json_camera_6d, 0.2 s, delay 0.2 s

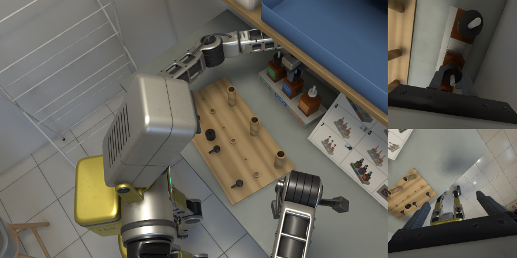R 221 206 817, 13 46 88, 12 87 -48, 110. L 362 -195 1264, 13 47 87, 81 -56 18, 36. Base. Camera 2049, -13 -47 -88
{"right": {"position": [0.221, 0.206, 0.817], "rotation": [0.984, -0.168, -0.058, 0.121, 0.870, -0.479], "gripper": 0.110}, "left": {"position": [0.362, -0.195, 1.264], "rotation": [-0.577, -0.682, 0.450, 0.806, -0.564, 0.179], "gripper": 0.036}, "base": [0.000, 0.000, 0.000]}

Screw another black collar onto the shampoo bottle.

{"right": {"position": [0.221, 0.205, 0.817], "rotation": [0.984, -0.168, -0.057, 0.121, 0.869, -0.479], "gripper": 0.110}, "left": {"position": [0.362, -0.194, 1.269], "rotation": [0.290, -0.863, 0.414, 0.948, 0.202, -0.245], "gripper": 0.023}, "base": [0.000, 0.000, 0.000]}
